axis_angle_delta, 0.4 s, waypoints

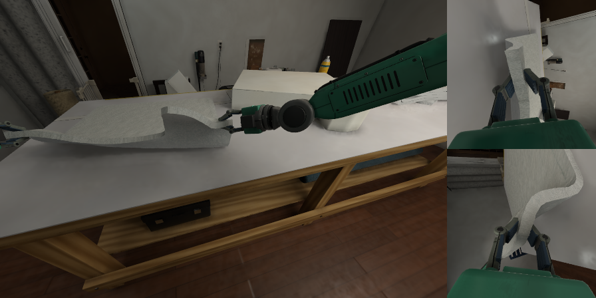R 559 -1 149, 49 80 -35, -38 -16 -91, 8. L 515 611 136, 87 23 -44, 42 11 90, 10. Base. Camera 129 2 376, 79 -1 -61, -1 -100 0

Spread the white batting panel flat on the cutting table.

right position: -1.9 -1.4 -6.8; rotation: -0.84 -0.17 0.51 7.7; gripper: 0.0
left position: -2.1 -1.1 -6.0; rotation: -0.28 0.90 0.32 1.7; gripper: 0.0
base: 0.0 0.0 0.0
